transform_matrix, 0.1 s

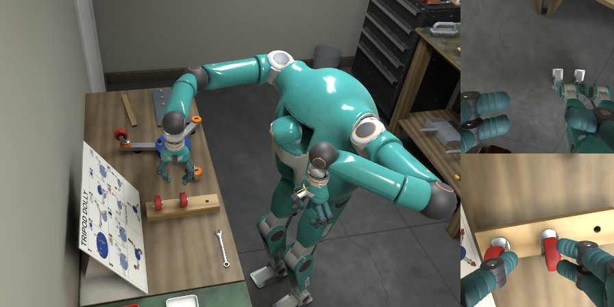R 540 -81 138, 0 0 -100, -89 45 0, 36, tips 0 -27 145, 12 26 147, -12 26 147. L 310 306 209, -1 0 -100, 0 -100 0, 46, tips 0 32 129, 12 -31 130, -12 -31 130. Base. Camera 1003 880 1187, -43 -62 -66, -84 54 5
right matrix: -0.454 -0.891 -0.003 0.540 -0.891 0.454 -0.001 -0.081 0.003 0.002 -1.000 0.138; gripper: 0.036; thumb: 0.000 -0.027 0.145; index: 0.012 0.026 0.147; middle: -0.012 0.026 0.147
left matrix: 1.000 -0.003 -0.006 0.310 -0.003 -1.000 -0.002 0.306 -0.006 0.002 -1.000 0.209; gripper: 0.046; thumb: 0.000 0.032 0.129; index: 0.012 -0.031 0.130; middle: -0.012 -0.031 0.130
base: 0.000 0.000 0.000

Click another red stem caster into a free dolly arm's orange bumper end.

right matrix: -0.334 -0.943 -0.003 0.537 -0.943 0.334 -0.002 -0.050 0.003 0.002 -1.000 0.130; thumb: 0.000 -0.027 0.146
left matrix: 1.000 -0.003 -0.007 0.310 -0.003 -1.000 -0.003 0.306 -0.007 0.003 -1.000 0.209; thumb: 0.000 0.032 0.130
